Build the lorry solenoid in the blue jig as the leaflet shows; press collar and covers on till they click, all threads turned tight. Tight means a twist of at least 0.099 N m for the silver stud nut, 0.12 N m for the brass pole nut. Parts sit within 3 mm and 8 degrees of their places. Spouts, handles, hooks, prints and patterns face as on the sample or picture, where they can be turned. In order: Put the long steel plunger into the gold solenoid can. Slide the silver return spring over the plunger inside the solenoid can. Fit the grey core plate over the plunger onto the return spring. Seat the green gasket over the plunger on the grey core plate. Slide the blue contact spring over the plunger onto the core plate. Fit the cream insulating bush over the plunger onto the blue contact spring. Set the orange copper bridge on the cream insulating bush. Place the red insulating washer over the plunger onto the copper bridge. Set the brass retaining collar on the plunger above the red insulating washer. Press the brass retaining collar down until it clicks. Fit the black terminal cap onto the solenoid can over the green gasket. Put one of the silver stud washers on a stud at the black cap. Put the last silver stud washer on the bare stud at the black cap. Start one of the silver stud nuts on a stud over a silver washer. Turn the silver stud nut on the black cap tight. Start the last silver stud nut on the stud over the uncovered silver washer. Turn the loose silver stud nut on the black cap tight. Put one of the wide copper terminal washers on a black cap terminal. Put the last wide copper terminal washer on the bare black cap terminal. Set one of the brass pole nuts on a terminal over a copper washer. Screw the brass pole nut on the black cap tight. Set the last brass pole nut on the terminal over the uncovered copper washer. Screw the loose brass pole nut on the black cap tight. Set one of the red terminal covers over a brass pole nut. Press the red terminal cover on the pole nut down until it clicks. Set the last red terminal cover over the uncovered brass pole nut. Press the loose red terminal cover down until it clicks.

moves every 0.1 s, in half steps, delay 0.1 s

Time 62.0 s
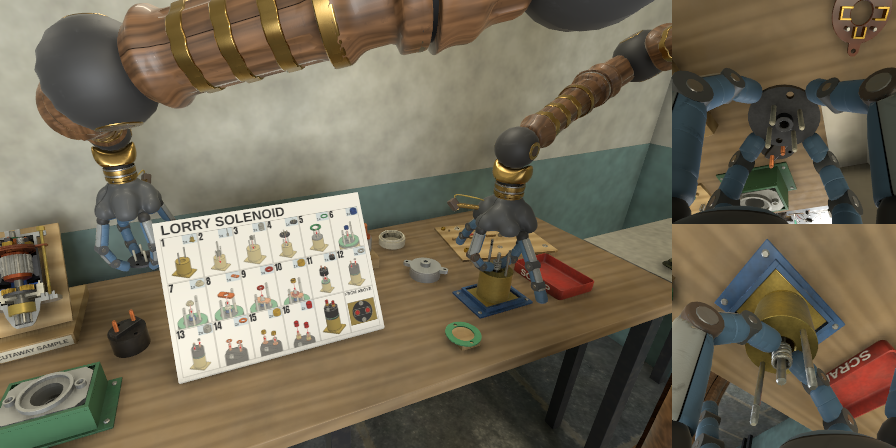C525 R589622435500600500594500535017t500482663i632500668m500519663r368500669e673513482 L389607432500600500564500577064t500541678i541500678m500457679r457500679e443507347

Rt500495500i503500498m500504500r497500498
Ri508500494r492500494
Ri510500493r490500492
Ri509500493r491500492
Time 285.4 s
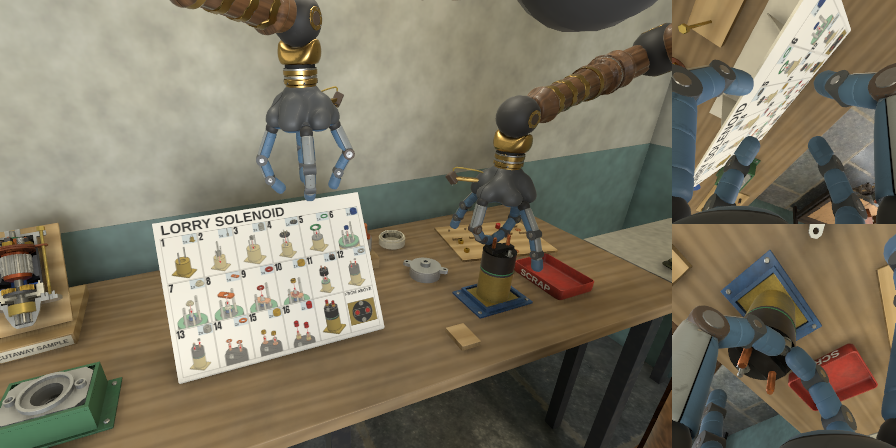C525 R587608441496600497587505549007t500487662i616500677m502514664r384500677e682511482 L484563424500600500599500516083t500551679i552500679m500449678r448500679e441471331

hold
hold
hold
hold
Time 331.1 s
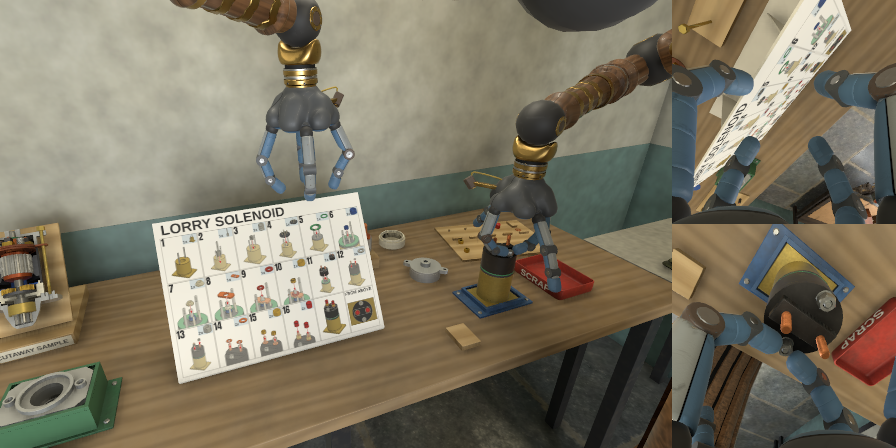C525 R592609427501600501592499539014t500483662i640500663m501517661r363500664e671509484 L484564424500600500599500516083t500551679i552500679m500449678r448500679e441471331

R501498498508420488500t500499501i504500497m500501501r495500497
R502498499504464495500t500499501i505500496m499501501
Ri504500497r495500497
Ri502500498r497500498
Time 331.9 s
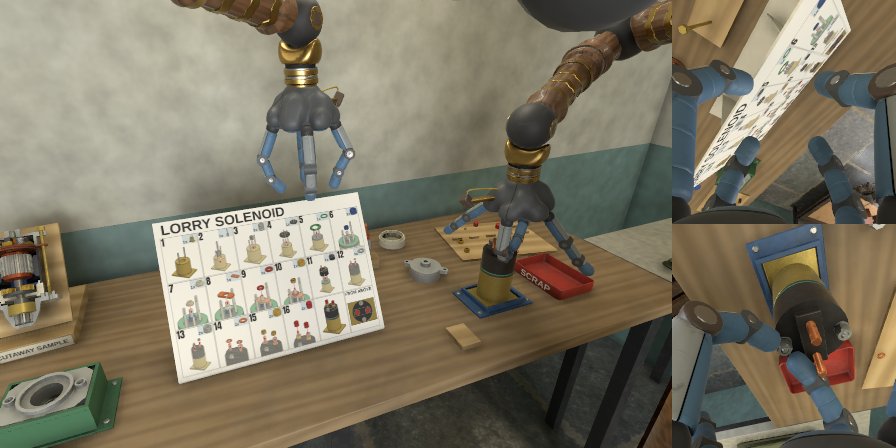C525 R592608428507599508564490576017t500481663i645500658m500518662r358500661e661502485 L484563424500600500599500516083t500551679i552500679m500449678r448500679e441471331

R502498499500502500500
R502498499500504500500t500505500m500498500
R502498499499510502500t500501500m500498499
R502500499496528505500t500503497i498500502m500494495r499500499
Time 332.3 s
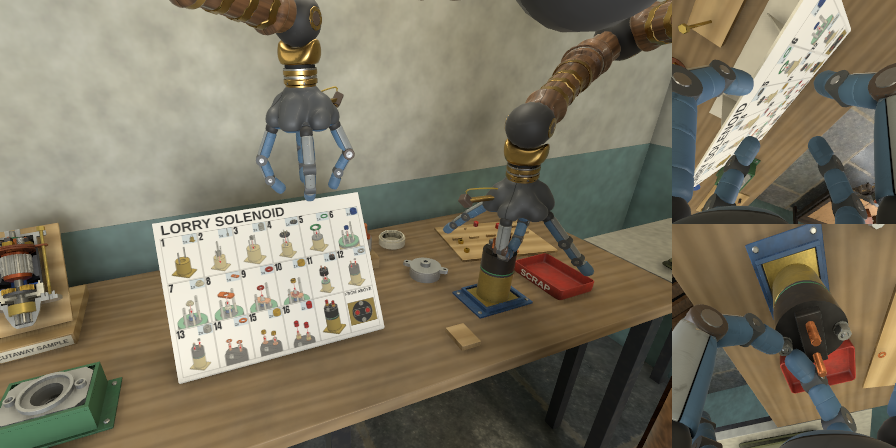C525 R592608428507599507566490574010t500487663i646500658m500516664r356500660e662502485 L484563424500600500599500516083t500551679i552500679m500449678r448500679e441471331

R502500499493550508500t500505495i492500506m500489492r503500503
R504500499492578514500t500507494m500487491r507500506
R504498499493598519500i492500506m499488492r510500507e598576476
R504500499496604522500i492500506r509500507
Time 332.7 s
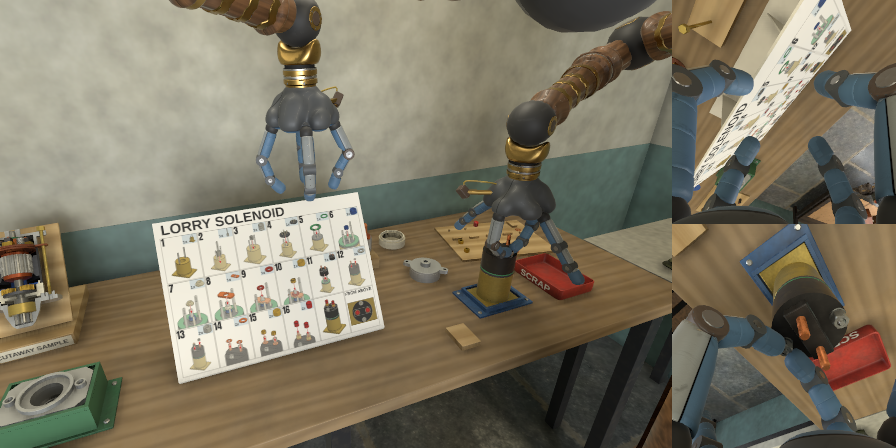C525 R592608428501600501593499537007t500487662i639500663m501514662r360500663e678514482 L484564424500600500599500516083t500551679i552500679m500449678r448500679e441471331

R505500497498598520500t500505497i495500504m499492495r505500503
R503500497501558513500t500502499i500500499m500497498r497500498
R501500496501512502500t500499500i505500496m500501500r494500495
R501502498501476496500t500499500m500502500r494500496
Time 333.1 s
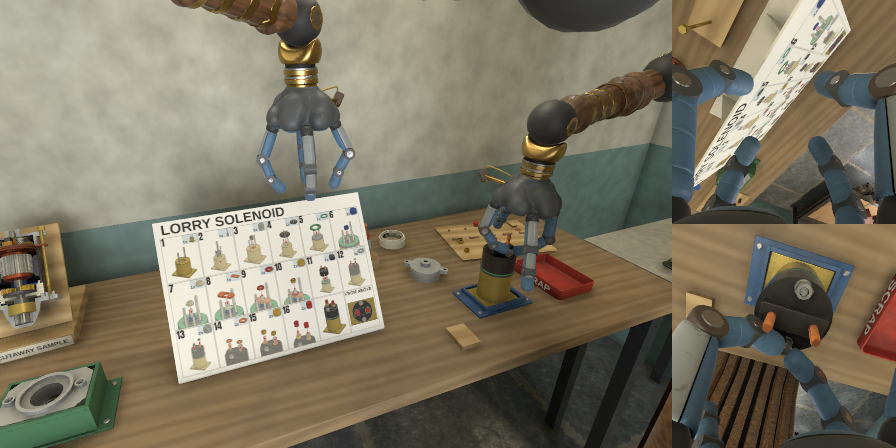C525 R592608428489599502598511482007t500487662i634500666m501514662r365500667e688525477 L484563423500600500599500516083t500551679i552500679m500449678r448500679e441472331

R501502498501450490500t500498500m500502500
R502500499503422484500t500497500m500502500e433434531
R501498498504400480500t500497500m500503500
R501498498508392479500t500497500
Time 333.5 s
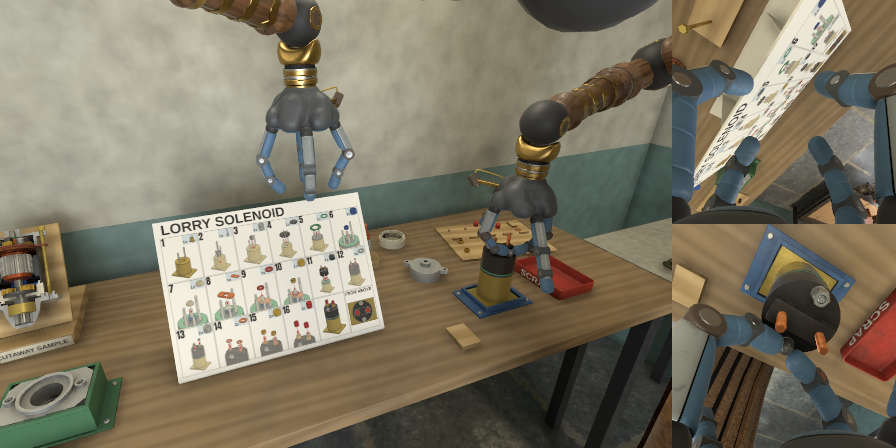C525 R592608427498600500596502527013t500484662i638500663m501516663r361500663e675511483 L484563424500600500599500516083t500551679i552500679m500449678r448500679e441471331

R501498498511398482500t500502500i508500494m500498500r493500494
R502498499508438488500t500504501m499496501
hold
R504500499500502500500t500505501m500501500
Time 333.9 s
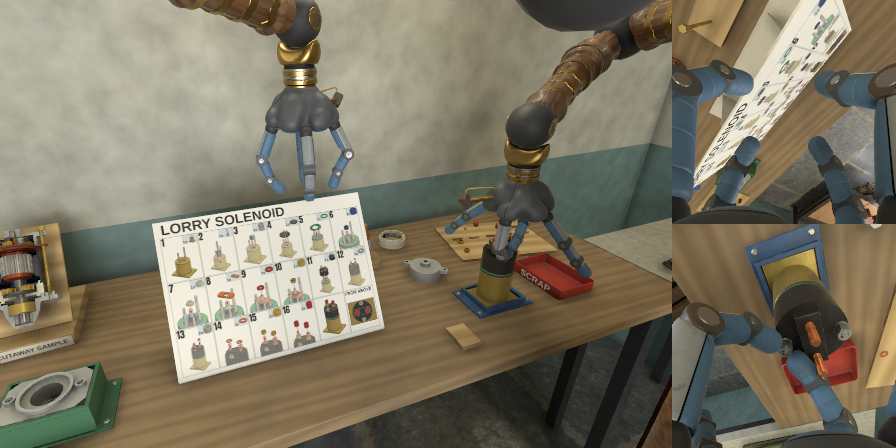C525 R592608428508599508564489576011t500486663i645500658m500516663r355500659e660501485 L484564423500600500599500516083t500551679i552500679m500449678r448500679e441471331

R502500499499510502500t500501500m500498499e513516499
R502500499496526505500t500503497i498500502m500494496r501500501
R504500501493548508500t500505495i493500506m499489493r505500504
R504500499492576514500t500507494m499487491r509500508
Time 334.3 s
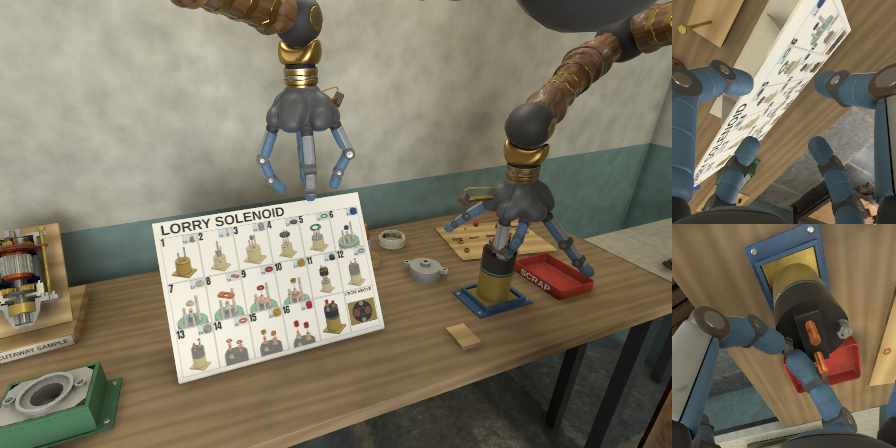C525 R592608428506600505575492566008t500487663i646500658m501515663r355500658e666505485 L484564424500600500599500516083t500551679i552500679m500449678r448500679e441471331

R504500499492598521500t500507494i492500506
R505500497493604523500t500508494i492500506r508500506
R505500497498600522500t500506495i495500504m500491494e589590457
R503500497500564515500t500502498i501500500m500497498r499500500
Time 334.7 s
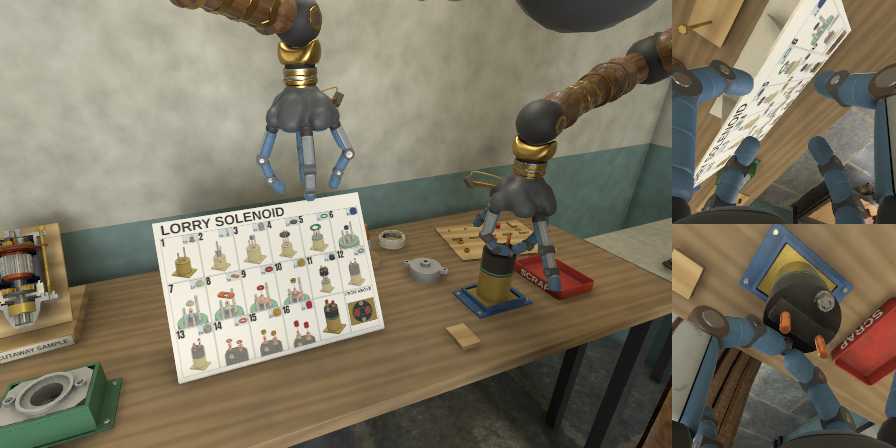C525 R592608428493600500600507500007t500487663i636500666m500514662r365500666e687522478 L484563424500600500599500516083t500551679i552500679m500449678r448500679e441471331

R503502497501518504500t500499500i505500496m500501500r495500496
R501502498501478496500m500502500
R501502498501452490500t500498500m500503500
R501500498503424484500t500497500m500503500
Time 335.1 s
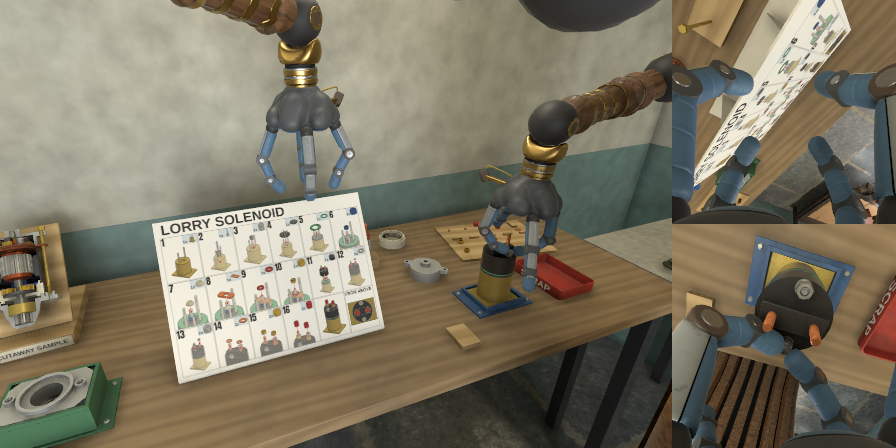C525 R591608427491600501599509493009t500486662i639500663m500515662r362500664e685520479 L484563423500600500599500516083t500551679i552500679m500449678r448500679e441472331

R501500498504402478500t500496500m500503500
R501498498509392478500m500503500
R501498496512396481500t500502501i506500495m500499501r493500494e396432516
R503498497510434488500t500504501m500496501
